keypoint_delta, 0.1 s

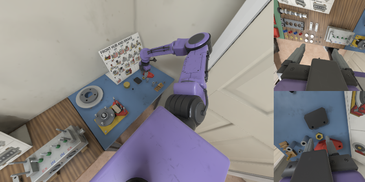R 64 606 586, -1 100 0, -56 0 83, 42. L -565 280 -121, 0 100 0, 70 0 72, 94. Base. Head -46 56. Camera 659, 0 83 56, 100 0 0

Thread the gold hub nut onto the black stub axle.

R501526500 L500500500 B500500500 E501500
